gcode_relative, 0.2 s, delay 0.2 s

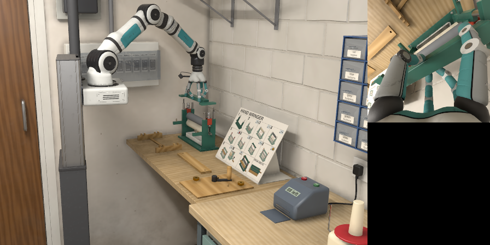R 614 307 1127, 0 0 -100, 99 17 0, 33, tips 0 -26 146, 89 -29 145, 14 20 146, -14 20 145, -89 -29 145. Base. Camera -77 -2045 1598, 24 94 -25, 97 -25 1

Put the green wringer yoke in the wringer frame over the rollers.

G91 G1 X2.6 Y4.1 Z-9.1 A0.0 B0.0 C0.0 S18.8
M100 (ring) -1.1 -0.1 0.0
